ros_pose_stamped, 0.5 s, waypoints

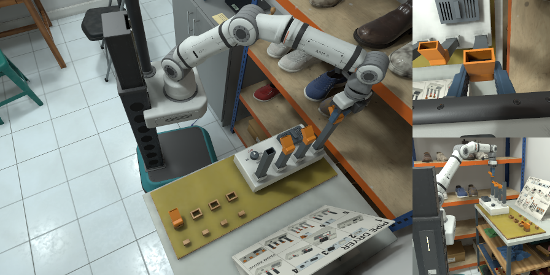R 519 -463 297, 1 0 -100, 98 21 1, 35. Base. Camera -71 -888 1044, 15 51 -84, 97 -26 2
pose: {position: {x: 0.5191, y: -0.4631, z: 0.2968}, orientation: {x: 0.630, y: 0.776, z: 0.003, w: 0.002}}
gripper: {position: 0.0348}
base: {forward: 0.0000, left: 0.0000, turn_left: 0.000}

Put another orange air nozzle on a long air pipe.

pose: {position: {x: 0.5189, y: -0.4630, z: 0.2948}, orientation: {x: 0.630, y: 0.776, z: 0.001, w: -0.002}}
gripper: {position: 0.0468}
